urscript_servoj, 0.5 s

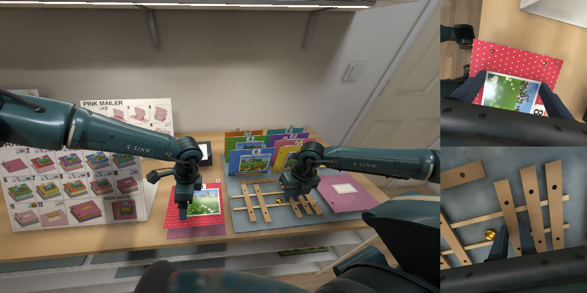R joints 79 87 -101 121 -102 72 -129, 325 -389 28, -1 -1 -100, -26 -96 1, 19. L joints 112 -3 -125 93 -71 65 158, 407 -14 81, 5 16 -99, 96 -27 0, 94. Torso joints 370. Base. Camera 111 -29 512, 75 -27 -61, -34 -94 0
servoj([1.3788, 1.5180, -1.7598, 2.1096, -1.7858, 1.2609, -2.2465]) # right
rq_move(211) # right
servoj([1.9474, -0.0469, -2.1776, 1.6283, -1.2338, 1.1288, 2.7663]) # left
rq_move(37) # left
set_torso([0.370])
set_base([0.000, 0.000, 0.0000])

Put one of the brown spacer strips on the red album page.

rq_move(255) # right
servoj([1.9305, -0.0545, -2.1953, 1.6298, -1.2578, 1.1046, 2.7829]) # left
rq_move(60) # left
set_base([0.000, 0.000, 0.0003])
